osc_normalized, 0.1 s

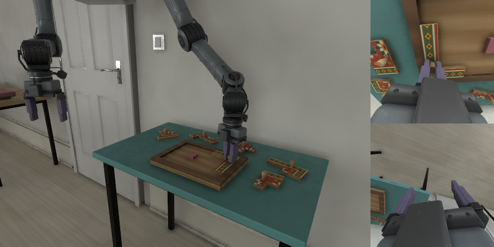R 387 -60 205, 0 0 -100, 0 -100 0, 94. L 303 560 47, 0 0 -100, -72 -70 0, 16. Base. Camera 1090 467 434, -94 -9 -32, -9 100 0

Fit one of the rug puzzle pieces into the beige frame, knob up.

[0.000, 0.000, 0.000, 0.000, 0.000, 0.000, -1.00, 0.000, 0.000, 0.000, 0.000, 0.000, 0.000, 0.33, 0.000, 0.000, 0.000]
